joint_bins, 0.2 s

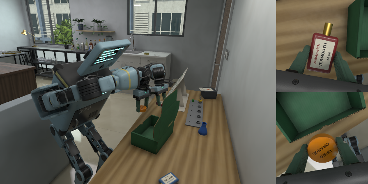R joints 148 -2 -92 75 113 -94 85, 476 84 166, 0 -1 -100, -13 -99 1, 57. L joints 145 61 -93 116 96 -91 47, 497 288 134, 23 -3 -97, -15 -99 -1, 49. Torso joints 300. Base. Camera 992 -672 614, -55 76 -35, 80 59 2

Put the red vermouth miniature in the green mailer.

128 129 128 128 128 128 127 122 128 127 128 127 128 128 128 101 128 130 124 130
